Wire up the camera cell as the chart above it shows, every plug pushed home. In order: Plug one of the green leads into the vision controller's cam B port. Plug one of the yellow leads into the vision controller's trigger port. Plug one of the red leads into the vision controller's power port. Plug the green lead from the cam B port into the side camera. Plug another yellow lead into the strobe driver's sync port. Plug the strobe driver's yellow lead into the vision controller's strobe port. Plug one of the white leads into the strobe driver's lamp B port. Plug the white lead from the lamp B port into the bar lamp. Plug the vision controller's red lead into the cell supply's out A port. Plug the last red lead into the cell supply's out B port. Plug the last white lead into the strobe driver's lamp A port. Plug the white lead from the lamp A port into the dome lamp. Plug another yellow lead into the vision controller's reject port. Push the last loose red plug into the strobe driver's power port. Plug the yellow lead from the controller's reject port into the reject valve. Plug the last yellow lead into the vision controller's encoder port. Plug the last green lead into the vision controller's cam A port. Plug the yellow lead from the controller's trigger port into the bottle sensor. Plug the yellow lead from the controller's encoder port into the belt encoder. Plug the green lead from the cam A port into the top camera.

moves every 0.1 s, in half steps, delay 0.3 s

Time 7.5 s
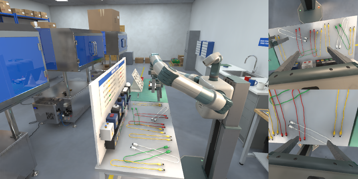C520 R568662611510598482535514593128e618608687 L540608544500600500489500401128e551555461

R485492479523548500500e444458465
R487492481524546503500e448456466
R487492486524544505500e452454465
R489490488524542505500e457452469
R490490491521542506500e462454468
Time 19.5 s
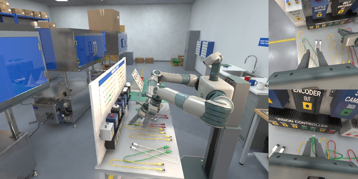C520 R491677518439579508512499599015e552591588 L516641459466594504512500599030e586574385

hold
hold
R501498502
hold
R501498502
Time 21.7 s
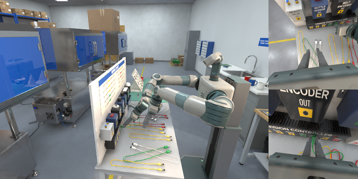C520 R477683518440580508512500599015e552598584 L516641459466594504512500599030e586574385

hold
hold
hold
R503496503500500500515
hold
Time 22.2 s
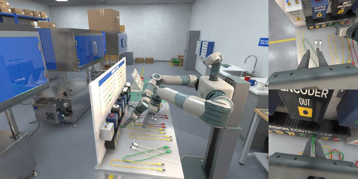C520 R477683518439579508512500599015e552598585 L516641459466594504512500599030e586574385

hold
hold
R502498501
hold
hold
hold
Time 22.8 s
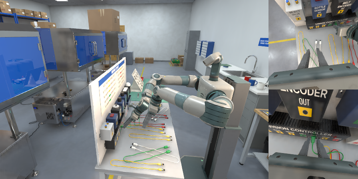C520 R477683518439579508512500599030e552598585 L516641459466594504512500599030e586574385

R504496501
R510486501
R520472502
R538452511
R552436528499500498500e506446543 L503498503
R560434564499500496500e510438574 L506500508497506497500
R564442602500500492500e516438607 L510504515493516496500
R564454629499500489500e524444630 L518514530484536491500
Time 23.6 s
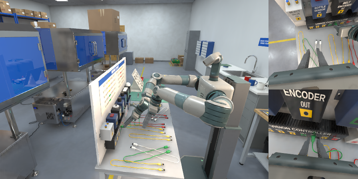C520 R480680518439579507512500599030e552595587 L516641459466594504512500599030e586574385

R563460646499500489500e533448641 L524522545477554485500
R564462652499500489500 L531530557472570481500
R565462655499500489500 L536536563471580477500
R567462655499502489500 L540538568474586476500
R567462653499502489500e570468644 L542538569476590474500e435490571
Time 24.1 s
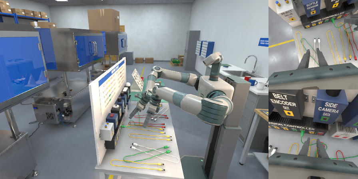C520 R491669537442581507512500599030e556583608 L518643462471596503528506596030e582572389

R567464653500500487500e582468641 L542538569479592473500
R565464655500500487500e590472635 L542540569481594472500
R565464655500500487500e598480633 L544540569484594470500
R565464655499500489500e608486630 L544538569488594469500
R566464653499502489500e614492623 L545538567491592466500
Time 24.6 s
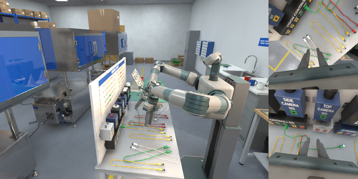C520 R504662567447585506512501599030e568576637 L525651475487599497577512562030e570569401

R567464653499500489500e622498617 L543538565496592465500
R566464651499500489500e625506608 L543538565500592465500
R564462652499500489500e628512598 L544538563502592465500
R564464650500502487500e628520590 L544538563506592464500
R564464650500502487500e628526582 L542538562509592463500
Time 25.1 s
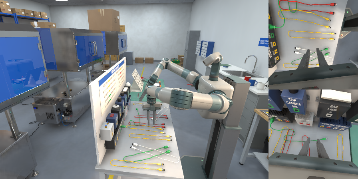C520 R516655597454588505512501599030e590572664 L533659489505599491600495502030e557572417

R564464650499500489500e627530571 L542538562511590462500
R565462648501500490500 L542538562514590460500
R561464639501500490500 L542538562518588459500
R557468625501500490500 L541536560523586457500
R544474598 L539536559526586455500
